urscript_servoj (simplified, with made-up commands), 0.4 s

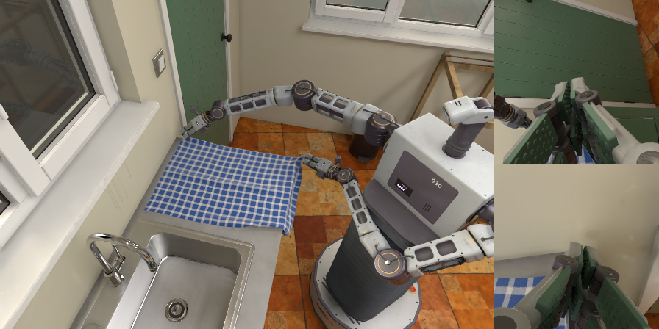R joints 79 79 -101 48 115 -21 26, 608 -914 952, 70 -36 -62, -70 -49 -52, 2. L joints 51 -16 -104 94 -4 -36 -1, 178 -468 940, 11 -95 -31, -50 22 -84, 2. Torso joints 364. Camera 974 276 2090, -35 -56 -75, -85 52 1
right: servoj([1.3856, 1.3757, -1.7683, 0.8421, 2.0112, -0.3667, 0.4602])
right: rq_move(251)
left: servoj([0.8901, -0.2821, -1.8171, 1.6382, -0.0708, -0.6271, -0.0089])
left: rq_move(249)
set_torso([0.364])

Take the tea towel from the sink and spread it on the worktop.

right: servoj([1.3846, 1.3757, -1.7670, 0.8412, 2.0139, -0.3684, 0.4577])
right: rq_move(196)
left: servoj([0.8892, -0.2825, -1.8179, 1.6381, -0.0705, -0.6279, -0.0088])
left: rq_move(169)
